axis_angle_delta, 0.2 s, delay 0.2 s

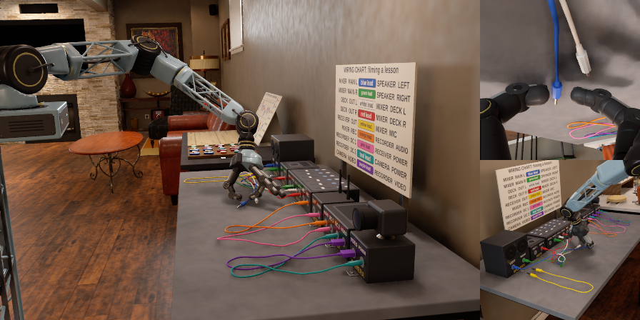R 736 29 21, -19 -41 -89, 75 -65 14, 25, tips 0 -25 158, 30 128 154, 0 23 160, -30 125 157. Camera 285 -1398 469, 29 94 -20, 95 -30 -3

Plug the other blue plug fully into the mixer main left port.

position: -0.1 0.0 -1.4; rotation: 0.73 0.36 -0.59 0.5; gripper: 2.5; thumb: 0.0 0.0 0.0; index: 0.0 -0.5 0.5; middle: 0.0 0.0 0.0; ring: 0.0 0.0 0.0
